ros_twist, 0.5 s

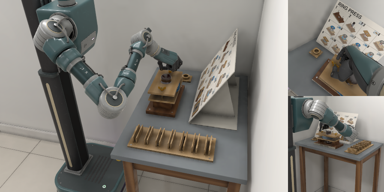R 448 133 898, 2 25 -97, 97 23 8, 13, tips 17 27 107, 17 67 108, 6 43 74, -10 40 66, -22 39 59. Base. Camera 730 -985 1540, -29 77 -56, 95 32 -5

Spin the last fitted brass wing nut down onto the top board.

twist: {linear: {x: 0.005, y: -0.004, z: 0.061}, angular: {x: -0.30, y: -0.56, z: 0.02}}
gripper: {position: 0.013}
thumb: {thumb_x: 0.000, thumb_y: 0.000, thumb_z: 0.000}
index: {index_x: 0.000, index_y: 0.000, index_z: 0.000}
middle: {middle_x: 0.000, middle_y: 0.000, middle_z: 0.000}
ring: {ring_x: 0.000, ring_y: 0.000, ring_z: 0.000}
little: {little_x: 0.000, little_y: 0.000, little_z: 0.000}
cmd_vel: {linear: {x: 0.000, y: 0.000}, angular: {z: 0.000}}
